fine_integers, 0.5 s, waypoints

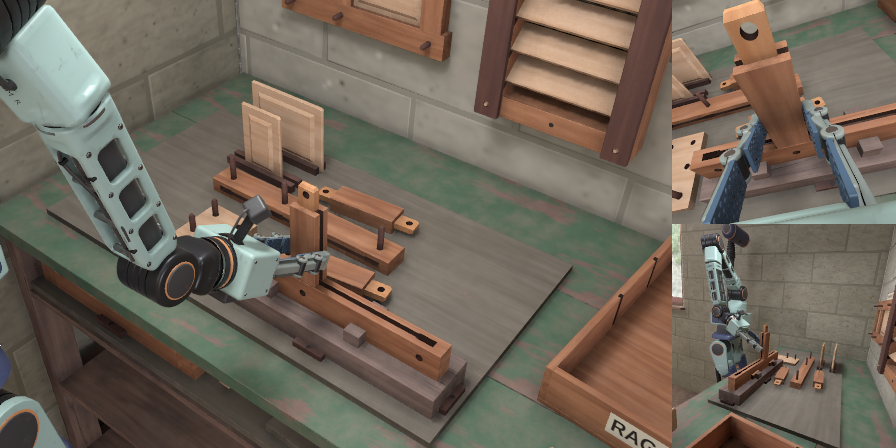R 296 -429 160, 82 -27 -50, -31 -95 0, 44. Base. Camera -476 -742 878, 74 25 -62, 33 -94 2
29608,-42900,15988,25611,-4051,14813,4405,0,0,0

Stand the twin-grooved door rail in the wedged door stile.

29615,-42906,15907,25604,-4050,14837,5725,2,16,5
